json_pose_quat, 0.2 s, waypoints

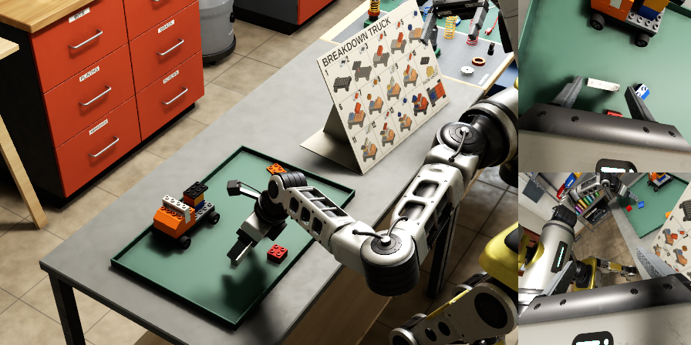R 325 -66 1171, -39 79 -48, 89 20 -40, 110. L 319 511 891, 44 18 -88, 38 -93 0, 78. Base. Camera -611 1185 1989, 62 -48 -62, -61 -79 -1
{"right": {"position": [0.325, -0.066, 1.171], "rotation": [0.485, -0.613, -0.603, -0.161], "gripper": 0.110}, "left": {"position": [0.319, 0.511, 0.891], "rotation": [0.048, -0.951, -0.186, -0.241], "gripper": 0.078}, "base": [0.000, 0.000, 0.000]}

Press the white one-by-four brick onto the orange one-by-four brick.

{"right": {"position": [0.324, -0.066, 1.171]}, "left": {"position": [0.320, 0.511, 0.892], "rotation": [0.049, -0.950, -0.190, -0.242]}}
